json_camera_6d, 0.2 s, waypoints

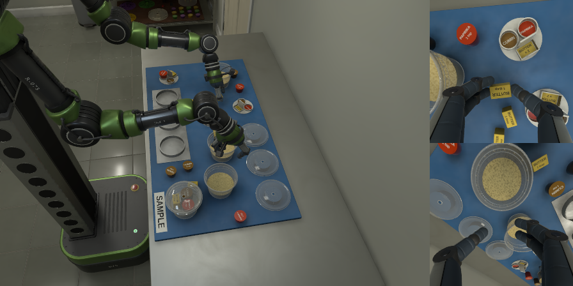R 55 32 1046, 6 50 86, -92 -30 24, 45, tips 0 -31 145, 12 31 146, -12 31 146. L 26 -213 1355, 23 53 82, 5 83 -55, 29, tips 0 23 145, 12 -20 146, -12 -24 147. Base. Camera 985, 2 -62 -78
{"right": {"position": [0.055, 0.032, 1.046], "rotation": [-0.375, 0.814, -0.443, -0.925, -0.295, 0.240], "gripper": 0.045, "thumb": [0.000, -0.031, 0.145], "index": [0.012, 0.031, 0.146], "middle": [-0.012, 0.031, 0.146]}, "left": {"position": [0.026, -0.213, 1.355], "rotation": [0.973, -0.164, -0.163, 0.049, 0.835, -0.548], "gripper": 0.029, "thumb": [0.000, 0.023, 0.145], "index": [0.012, -0.020, 0.146], "middle": [-0.012, -0.024, 0.147]}, "base": [0.000, 0.000, 0.000]}

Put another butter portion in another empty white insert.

{"right": {"position": [0.054, 0.032, 1.046], "rotation": [-0.375, 0.814, -0.444, -0.925, -0.295, 0.240], "gripper": 0.045, "thumb": [0.000, -0.032, 0.145], "index": [0.012, 0.030, 0.146], "middle": [-0.012, 0.030, 0.146]}, "left": {"position": [0.021, -0.188, 1.287], "rotation": [0.960, 0.006, -0.278, -0.144, 0.868, -0.476], "gripper": 0.013, "thumb": [0.000, 0.018, 0.144], "index": [0.012, -0.020, 0.145], "middle": [-0.012, -0.018, 0.145]}, "base": [0.000, 0.000, 0.000]}
